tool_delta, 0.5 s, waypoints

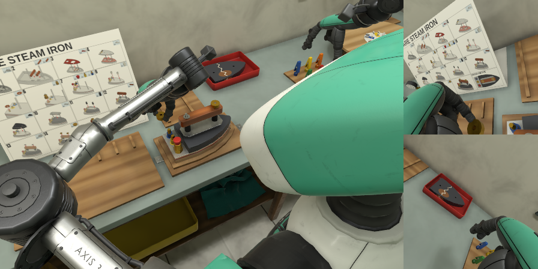R 322 413 652, 0 100 1, -45 -1 89, 96, tips 15 -12 123, 24 106 124, 6 106 125, -10 40 66, -21 39 59. L -115 485 503, -4 100 3, 83 5 -55, 9, tips 15 -30 124, 15 -64 125, 7 -45 63, -10 -43 56, -22 -42 51. Base. Camera 655, -1 75 67, 100 2 0

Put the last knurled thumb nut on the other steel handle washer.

R500500500500500500500t501499500m500500500r500500500l500500500 L553537496500498467491t501484495i502514496m500501500r500500501l500500500 B500500500
